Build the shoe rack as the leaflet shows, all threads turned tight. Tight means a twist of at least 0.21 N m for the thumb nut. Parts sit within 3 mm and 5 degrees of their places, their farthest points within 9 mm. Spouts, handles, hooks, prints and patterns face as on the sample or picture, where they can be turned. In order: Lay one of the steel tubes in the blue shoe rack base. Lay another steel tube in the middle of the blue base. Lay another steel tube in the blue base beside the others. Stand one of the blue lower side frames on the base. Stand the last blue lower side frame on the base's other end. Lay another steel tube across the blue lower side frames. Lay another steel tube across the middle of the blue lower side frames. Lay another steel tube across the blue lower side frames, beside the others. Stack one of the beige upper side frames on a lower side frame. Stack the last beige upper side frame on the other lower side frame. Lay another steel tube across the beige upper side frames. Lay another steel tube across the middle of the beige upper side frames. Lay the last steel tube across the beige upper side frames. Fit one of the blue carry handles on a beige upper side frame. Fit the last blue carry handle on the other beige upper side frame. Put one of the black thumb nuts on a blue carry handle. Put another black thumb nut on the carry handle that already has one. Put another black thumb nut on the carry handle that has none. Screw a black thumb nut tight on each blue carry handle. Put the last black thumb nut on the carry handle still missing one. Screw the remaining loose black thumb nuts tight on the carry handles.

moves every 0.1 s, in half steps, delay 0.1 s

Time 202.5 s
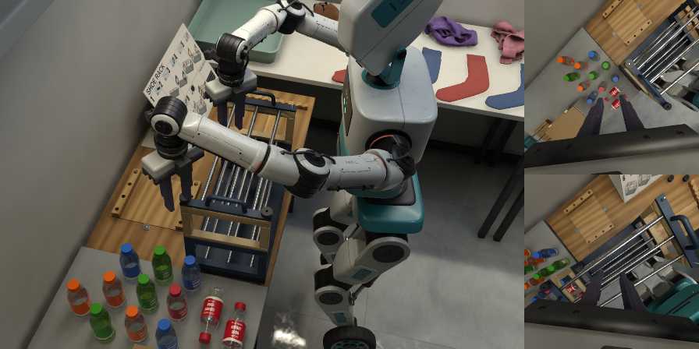C548 R494764526500600500581501558042e531713589 L468751447500600500573500569038e536713438

R468492593500488500500
R463492600500488500500
R463494603501488499500
R466498603501488499500
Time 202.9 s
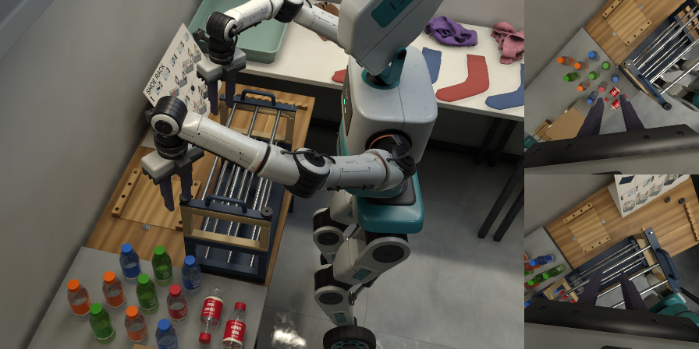C548 R486763547500600499576501566042e531714605 L468751447500600500573500569038e536713438

R470508602500486500500
R474522603500486500500
R482538600500486500500
R489554593503486500500
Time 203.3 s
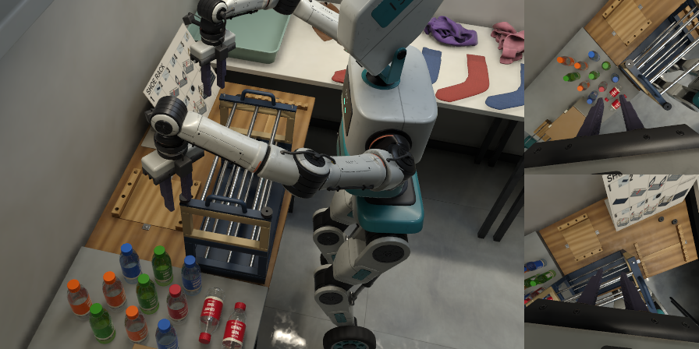C548 R481767569500600499568501573042e533719621 L468751447500600500573500569038e536713438

R497566583503486500500
R501572579500488500500
R503574578500488500500
R504576580500488500500
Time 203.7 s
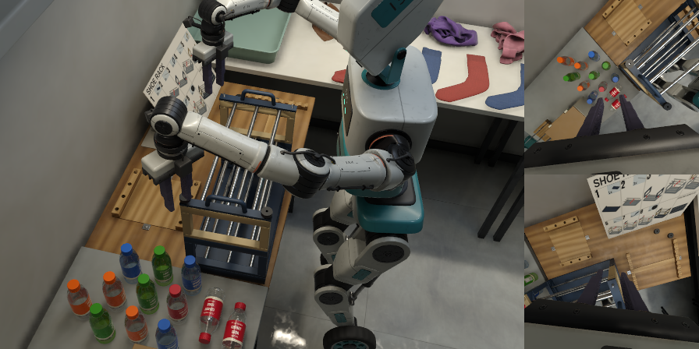C548 R481783587500600499560501580042e537727636 L468751447500600500573500569038e536713438

R504576580500488500500
R503576578500488500500
R504574577501486499500
R503574578501486499500
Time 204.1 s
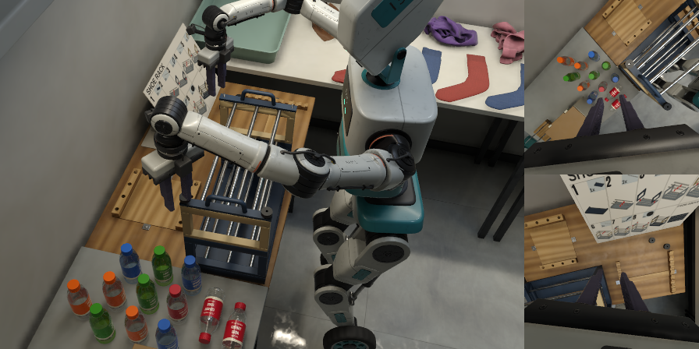C548 R481800605500600500552500585042e544736647 L468751447500600500573500569038e536713438

R503576578501488501500
R503576578501488501500
R503574578500488500500e527524527
R504574580500488500500
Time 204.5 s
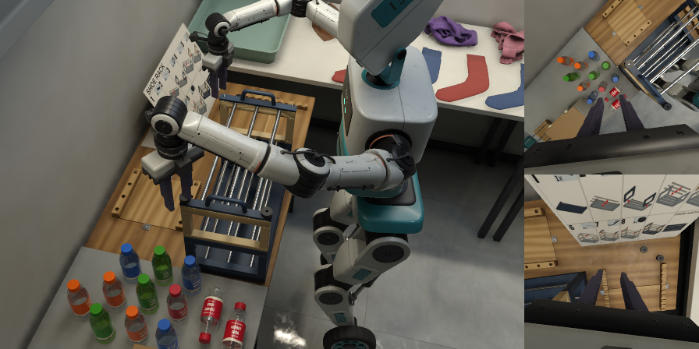C548 R482816622500600500544500590042e550743654 L468751447500600500573500569038e536713438

R504576580500488500500
R503576578501486501500
R503576578501486501500
R503574578501488501500
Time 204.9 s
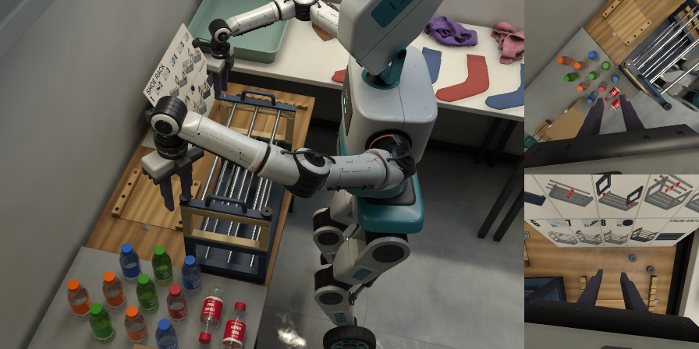C548 R483833639500600500534500594042e554750657 L468751447500600500573500569038e536713438

R503572575500488500500
R503570570500488500500
R503562551501490501500
R501552531501492501500
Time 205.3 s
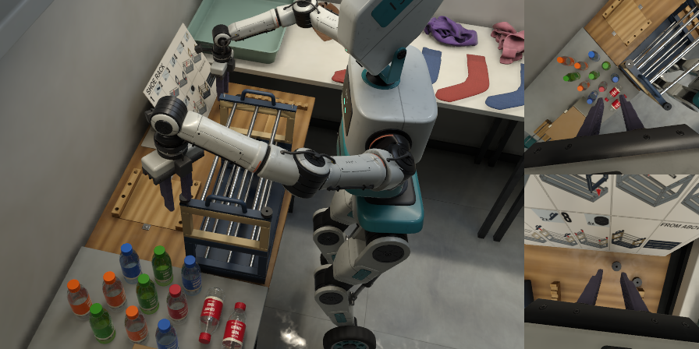C548 R484848654501600500526500597042e554756657 L468751447500600500573500569038e536713438

R499540514
R500530503
R499516499
hold
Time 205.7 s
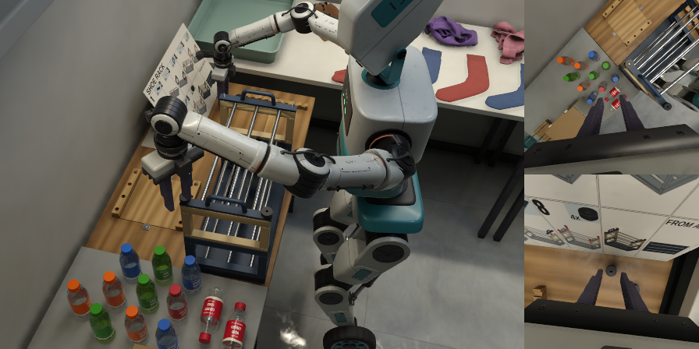C548 R484855656500600500524500597042e553760656 L468751447500600500573500569038e536713438

hold
R499510499
R497520500
R499526499
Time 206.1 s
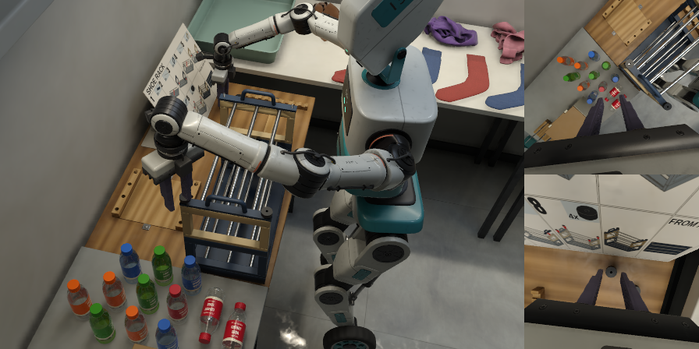C548 R483857656500600500524500597042e552761655 L468751447500600500573500569038e536713438

R499526499
R499524499
R499520501
R500514500
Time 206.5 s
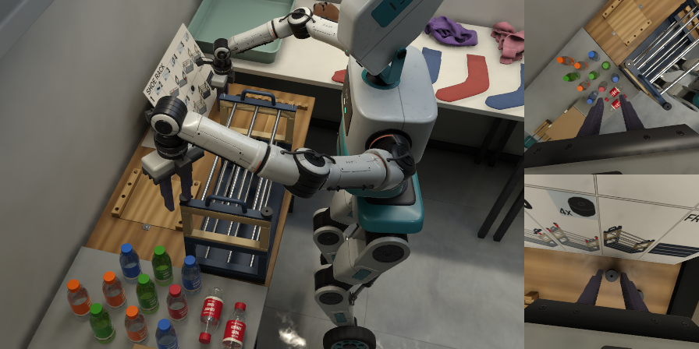C548 R483863656500600500524500597042e551764653 L468751447500600500573500569038e536713438

hold
hold
R500498500499500501460
R500500500499500501460
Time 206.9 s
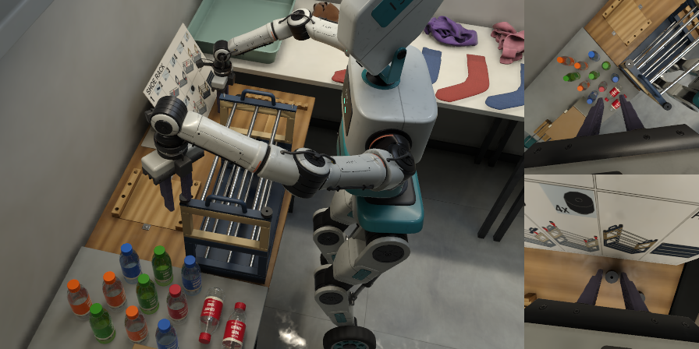C548 R483863655500600500524500597042e551764653 L468751447500600500573500569038e536713438

R500500500500500500460
hold
R500500500500500500464
hold
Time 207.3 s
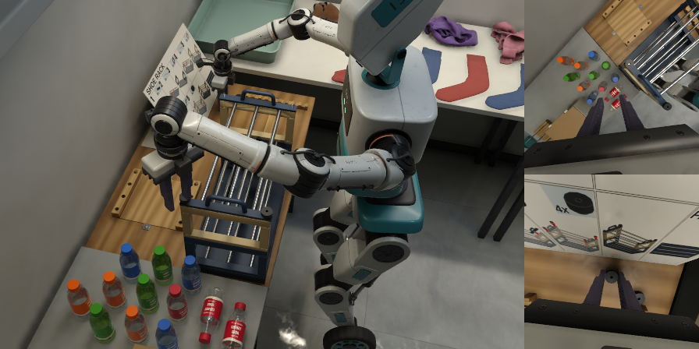C548 R483863655500600500524500597028e551764653 L468751447500600500573500569038e536713438

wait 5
R500484500 L499508514500498500500
R500466500500498500500 L500520533500496500500
R500456494500490500500 L500534554500494500500
R501456486500480500500 L500544572500494500500
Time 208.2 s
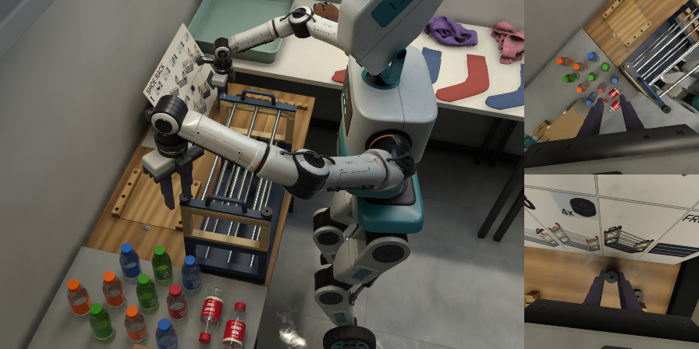C548 R483858655500600500523500597028e553761655 L467754452500600500571500570038e536715438

R500452476500470500500 L500552584500492500500
R500446470500464500500e506466510 L500552584500492500500
R502444466501462499500 L500548567501492499500
R502442466500462497500 L500542545503494500500
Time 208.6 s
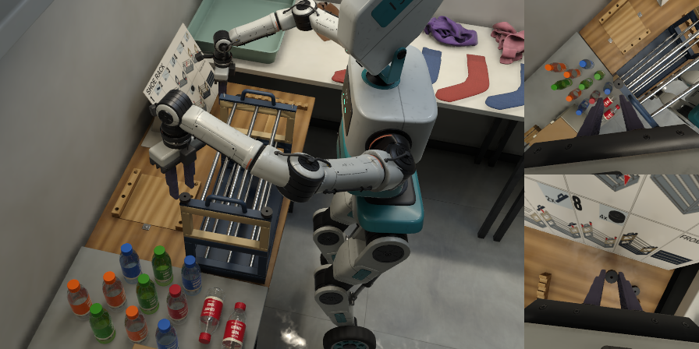C548 R483847650499600500499500600028e555754658 L467765469500600499567501574038e533718440

R502444466499462499500 L499536523
R502442466500464500500 L498528507500492500500
R502444466500464500500 L500516500500454500500
R502444466499462499500 L500506500500414500500
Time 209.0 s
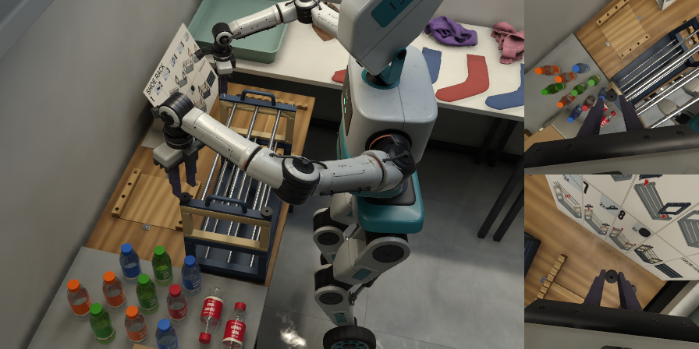C548 R484835642499600501471499596028e555749659 L467772474500600500560500580038e532720439

R502444466499462499500 L500500500500396500500
R501444465500462500500 L500498500500394500500e505486503
R501446462500462500500 L500498500500394500500
R501446462499462499500 L500500500500392500500
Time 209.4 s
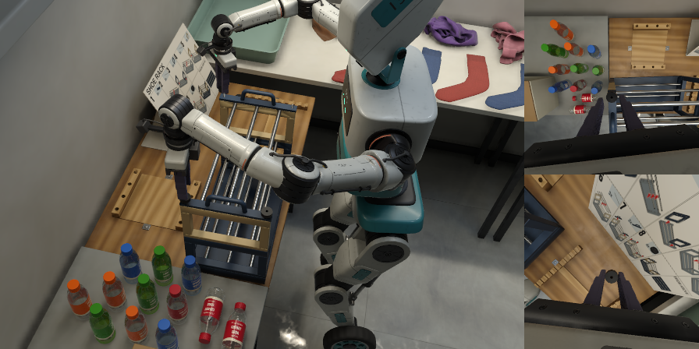C548 R484822635499600500445499583028e555745658 L467772474500600500488500599038e533718440

R501448462499462499500 L500500500500392500500
R501448459500462500500 L500500500499392501500
R502450458500464500500 L500500500499394501500
R502452458501464499500 L500500500500394500500
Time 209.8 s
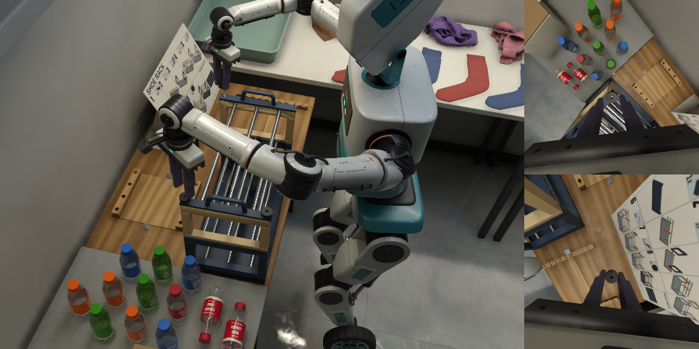C548 R484811626499600500423499564028e553741657 L467772474500600500419500559038e533717440

R500452455500462500500 L500500500500392500500e505486503
R501454453500462500500 L500500500500392500500
R503456452500462500500 L500500500500394500500
R501456451500462500500 L500500500500400500500
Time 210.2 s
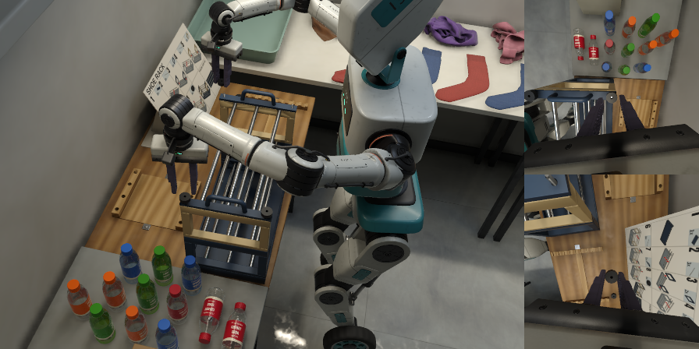C548 R485800616499600500408499539028e549737653 L467772474500600500402500483038e534714441

R501456451499462499500 L500500500500438500500
R501456451499464499500e480474475 L501500499500478500500
R501456451500464500500
R501456451500462500500
